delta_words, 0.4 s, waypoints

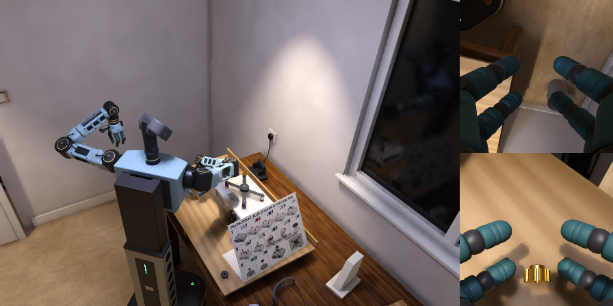R -169 1475 1531, -15 55 -82, -98 0 18, 34, tips 19 -25 109, 19 25 110, -19 26 110, -19 -25 110. L -617 1207 1692, 0 100 0, -70 0 71, 28, tips 19 22 131, 19 -22 131, -19 -21 131, -19 21 131. Base. Camera 1607, 2 60 80, 100 -3 0

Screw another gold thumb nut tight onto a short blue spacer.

R down 31 away 1 tipaway 1 open 1t500499500i500501500m500501500r500499500 L right 0 tipaway 0 open 1t500500500i500499500m500500500r500500500 B500500500
